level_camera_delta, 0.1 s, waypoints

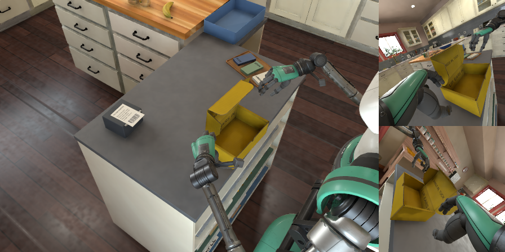R 311 876 927, -48 88 -2, -84 -46 -29, 46, tips 15 16 125, 24 78 126, 6 77 126, -10 40 66, -21 39 60. L 83 882 649, 26 85 45, 20 41 -89, 56, tips 15 -12 124, 24 -82 125, 7 -82 125, -10 -40 66, -22 -39 60. Base. Camera 1871, 0 76 65, 100 0 0

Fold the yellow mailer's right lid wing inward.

R494497515482504499501t500500500i500500500m500500500r500500500l499500500 L508501496498506516499t500500500i500500500m500500500r500500499l501500500 B500499500
